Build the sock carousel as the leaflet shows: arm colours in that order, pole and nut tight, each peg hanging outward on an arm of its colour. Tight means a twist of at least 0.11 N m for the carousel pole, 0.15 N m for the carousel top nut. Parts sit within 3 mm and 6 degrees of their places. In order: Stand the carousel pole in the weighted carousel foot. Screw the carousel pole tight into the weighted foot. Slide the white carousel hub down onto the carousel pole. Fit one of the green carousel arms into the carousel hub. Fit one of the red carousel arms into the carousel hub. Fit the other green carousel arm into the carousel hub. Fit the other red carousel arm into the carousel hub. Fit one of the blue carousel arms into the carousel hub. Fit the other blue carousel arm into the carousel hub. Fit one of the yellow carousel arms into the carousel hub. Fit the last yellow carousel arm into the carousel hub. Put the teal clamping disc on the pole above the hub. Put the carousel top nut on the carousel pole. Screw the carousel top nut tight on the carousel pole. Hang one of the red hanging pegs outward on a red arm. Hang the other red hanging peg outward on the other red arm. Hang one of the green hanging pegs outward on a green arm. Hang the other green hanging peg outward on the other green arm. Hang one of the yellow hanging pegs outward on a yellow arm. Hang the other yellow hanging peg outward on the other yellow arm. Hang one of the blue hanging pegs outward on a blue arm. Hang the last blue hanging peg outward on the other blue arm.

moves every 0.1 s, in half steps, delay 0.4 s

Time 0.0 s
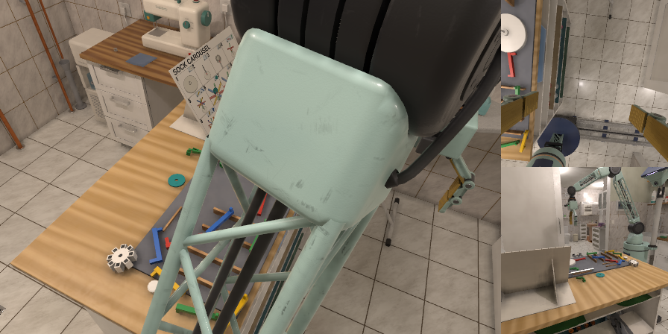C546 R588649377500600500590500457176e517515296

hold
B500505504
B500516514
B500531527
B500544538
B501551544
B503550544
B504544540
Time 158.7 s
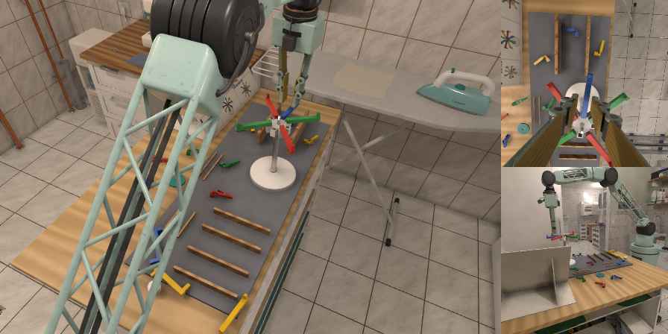C546 R534650472501600497587498450029e486553367

R395504406483482502500
R397512408480480503500
R397526410479480504500
R397536410478480503500
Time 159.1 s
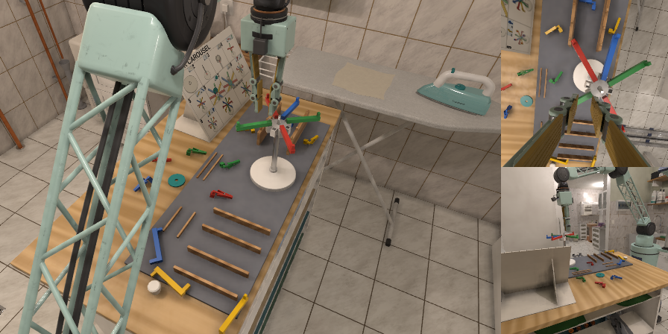C546 R512646452503599489592493462029e473537355

R402544411478480503500
R405552414476478504500
R408562416476478504500
R410572423475478503500
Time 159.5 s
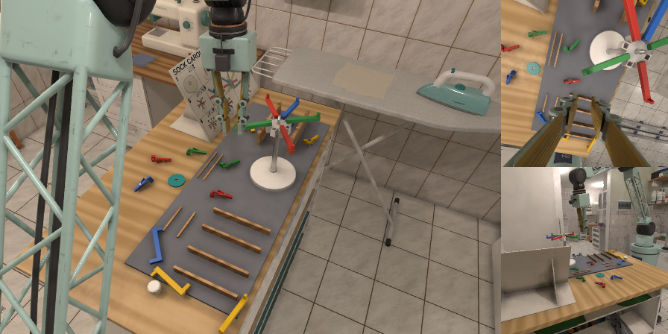C546 R490650432506598480597489477029e460525343

R411580426474478505500
R412584427472478504500
R418584426473478502500
R419586428473476502500
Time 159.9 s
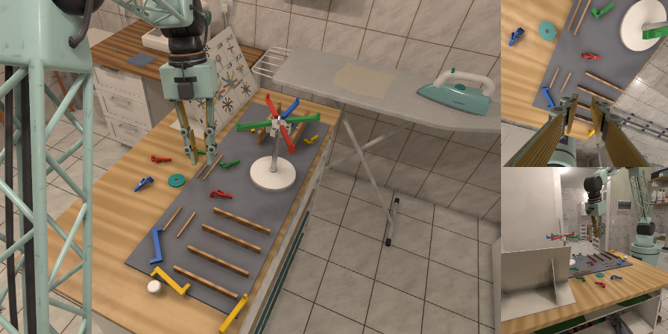C546 R472660416510595469599487493029e449522340

R424586431475478503500
R432590440478480503500
R453594456483486502500
R471594472490492503500
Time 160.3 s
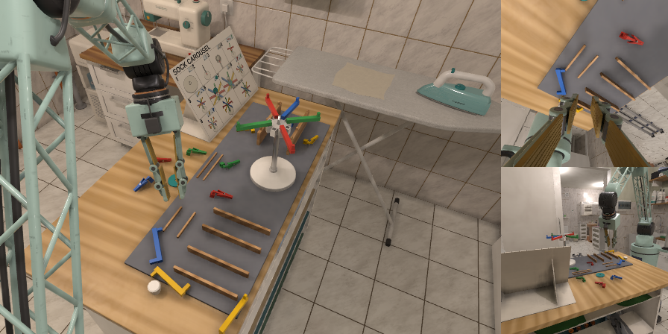C546 R451680397519586453598488516029e438527348

R487562487
R495520496500500503500
hold
hold
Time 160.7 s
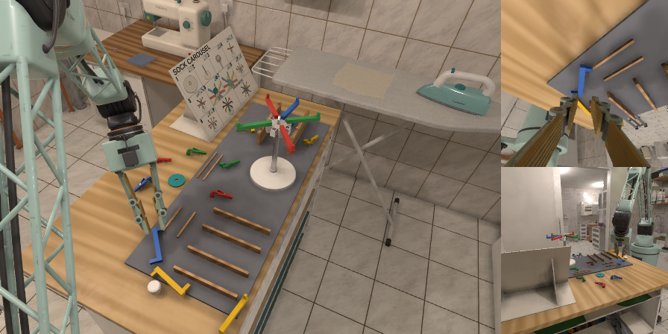C546 R439700386527578444594490531029e426537361

R506516489500500503500
R510532477
R511534476
R508524483
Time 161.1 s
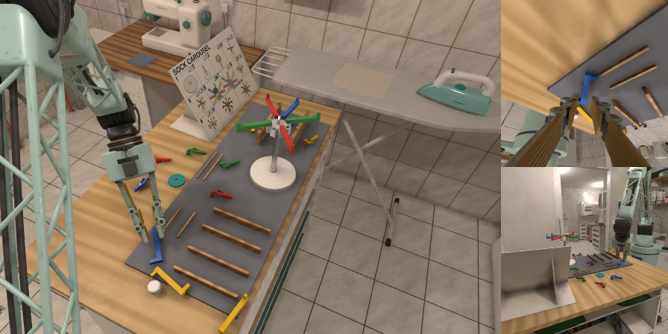C546 R438705385527578443594491532029e424542366

R505512491
hold
R500500500
hold
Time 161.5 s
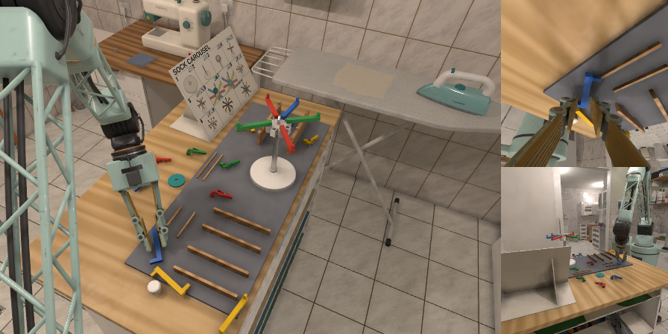C546 R440711381526578443594492532029e425544368

R500500500500500500471
hold
hold
hold
hold
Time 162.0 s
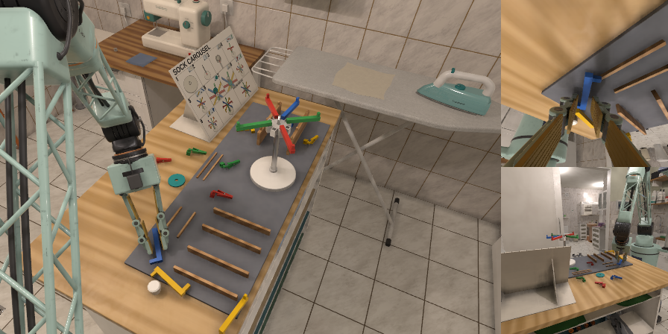C546 R440712380526578443594492532029e425544368

hold
hold
hold
R504470501500508500500
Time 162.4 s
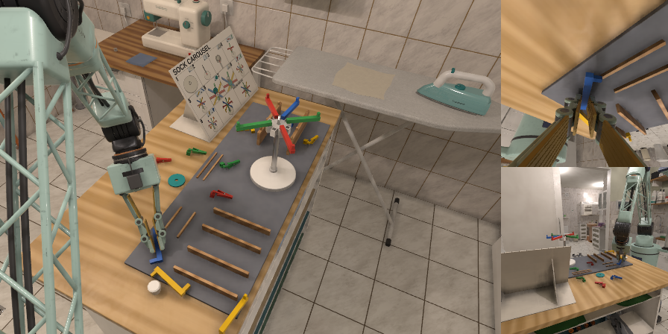C546 R440712380526578443594492532013e425544368

R508444503503518500500
R517448508504534501500
R523472513504548501500
R533482520504560501500
R533480523506566502500
R536478525506566502500
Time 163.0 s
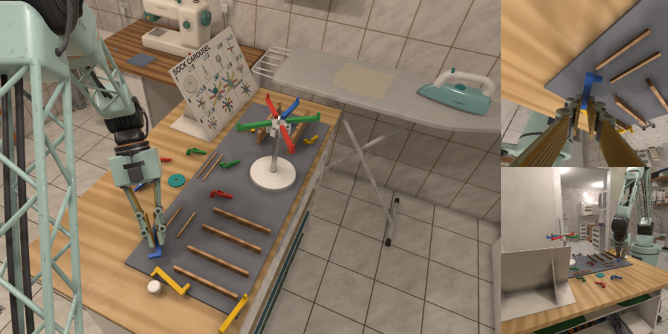C546 R441704381521580443597491523013e428540364

R535478527503566502500
R536478525500566503500
R537478524499566504500
R538476527498566506500
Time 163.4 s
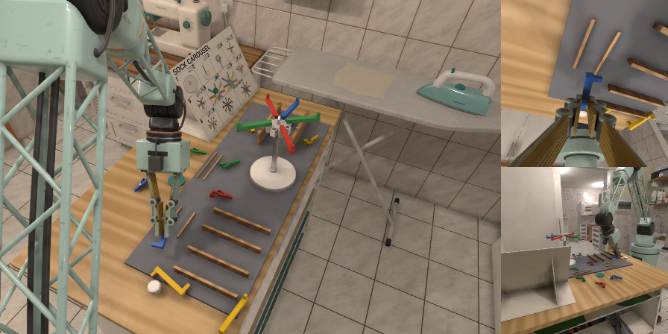C546 R448699385495582443597491478013e444537361

R540474531495566506500
R538476529494566508500
R534476524491564511500
R536476525490564513500
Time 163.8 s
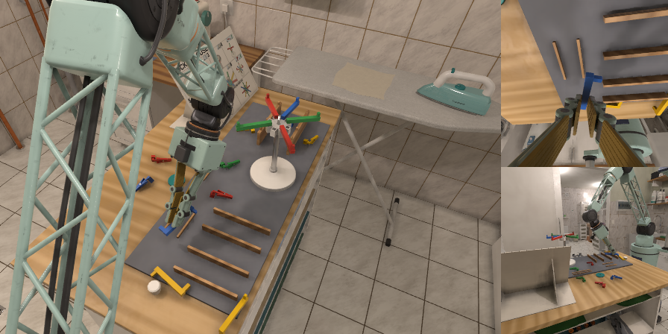C546 R455694391467582453575493434013e462536357

R539474528489564514500
R541474529488564516500
R539474528487564517500
R539474528486562522500
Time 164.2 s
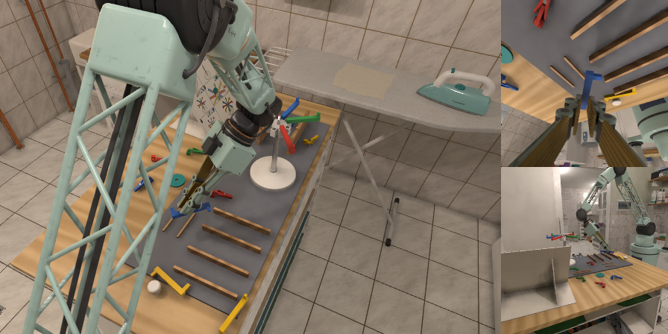C546 R464689397443577471536491407013e478535351

R541474529484560523500
R544472531483558525500
R542472530484558528500
R542472530482558529500
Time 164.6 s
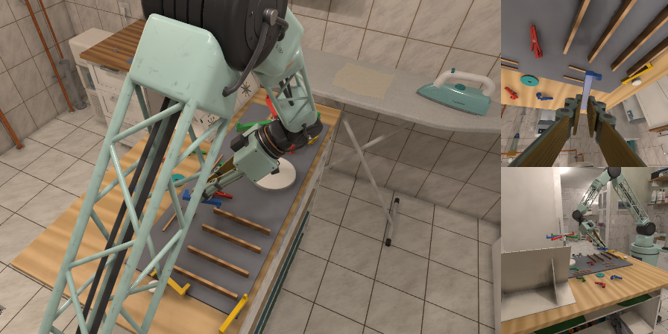C546 R472683404426567495490481402013e492536345

R542472530483558532500
R547472531481554534500
R548472532482554537500
R547470534483552538500
